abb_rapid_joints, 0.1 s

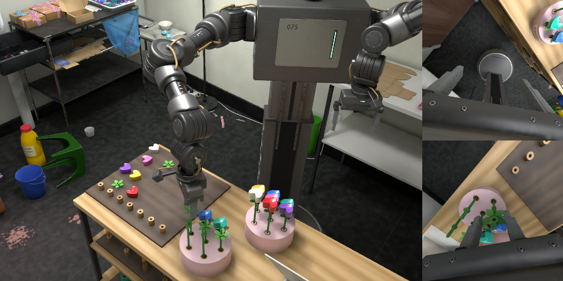R joints 94 32 -114 70 -71 11 14, 613 -350 182, 0 0 -100, -91 -41 0, 42. L joints 128 14 -120 136 -51 13 -153, 364 130 321, 0 0 -100, 0 -100 0, 110. Torso joints 889. Camera 1430 -232 1043, -80 -6 -60, -8 100 0
T_ROB_R: MoveAbsJ [94.2,32.4,-114.0,69.7,-70.8,10.6,14.4], vmax, fine, tool0;
T_ROB_R: g_MoveTo 42.2;
T_ROB_L: MoveAbsJ [127.9,14.2,-120.3,136.3,-50.9,12.5,-153.4], vmax, fine, tool0;
T_ROB_L: g_MoveTo 110.0;
Set_torso [888.6];

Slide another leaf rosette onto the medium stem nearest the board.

T_ROB_R: MoveAbsJ [93.8,32.4,-114.0,69.5,-70.4,10.4,14.1], vmax, fine, tool0;
T_ROB_R: g_MoveTo 39.2;
